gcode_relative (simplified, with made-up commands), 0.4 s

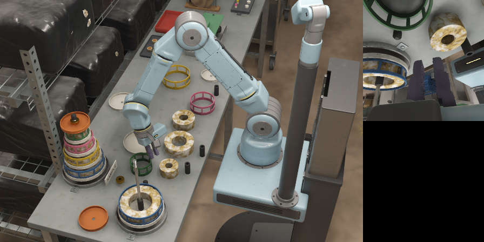R 415 167 107, -28 14 -95, -49 -87 1, 13. Base. Camera -85 1289 1382, 24 -70 -68, -95 -30 -3

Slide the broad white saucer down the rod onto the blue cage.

G91 G1 X35.1 Y-82.4 Z-7.4 A0.3 B0.0 C0.0 S13.0
